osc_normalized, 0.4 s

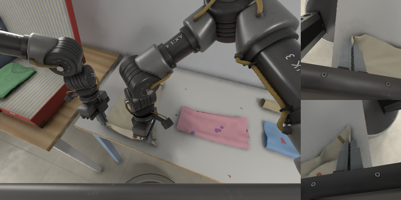R 316 4 33, -26 -12 -96, -92 34 20, 2. L 384 188 34, -27 -15 -95, 92 -34 -21, 2. Base. Head 0 55. Camera 122 0 565, 57 0 -82, 0 -100 0

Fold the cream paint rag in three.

[-0.022, 0.007, -0.002, -0.001, 0.013, 0.000, 0.69, -0.021, 0.008, -0.001, -0.001, 0.012, 0.000, 0.64, 0.000, 0.000, 0.000, 0.000, 0.000]
